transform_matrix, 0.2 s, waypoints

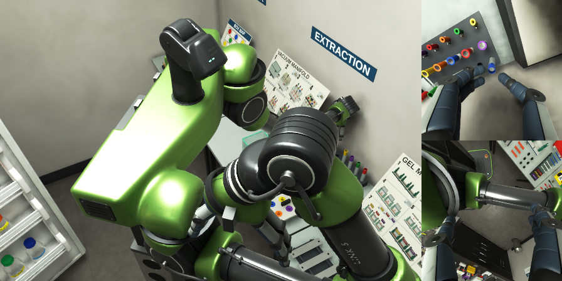R 210 -266 1637, 0 0 -100, 100 0 0, 126, tips 0 -75 146, 12 74 147, -12 74 147. L 401 757 934, 0 -2 -100, -22 97 -2, 22, tips 0 20 146, 12 -20 147, -12 -19 147. Base. Camera 290 -540 2148, -26 66 -71, 95 30 -7
right matrix: 0.000 1.000 -0.002 0.210 1.000 0.000 -0.001 -0.266 -0.001 -0.002 -1.000 1.637; gripper: 0.126; thumb: 0.000 -0.075 0.146; index: 0.012 0.074 0.147; middle: -0.012 0.074 0.147
left matrix: -0.975 -0.223 0.004 0.401 -0.223 0.975 -0.020 0.757 0.000 -0.021 -1.000 0.934; gripper: 0.022; thumb: 0.000 0.020 0.146; index: 0.012 -0.020 0.147; middle: -0.012 -0.019 0.147
base: 0.000 0.000 0.000

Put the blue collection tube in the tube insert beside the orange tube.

right matrix: 0.000 1.000 -0.002 0.210 1.000 0.000 -0.001 -0.267 -0.001 -0.002 -1.000 1.637
left matrix: -0.975 -0.223 0.004 0.400 -0.223 0.975 -0.021 0.757 0.000 -0.021 -1.000 0.926; thumb: 0.000 0.020 0.145; middle: -0.012 -0.019 0.146
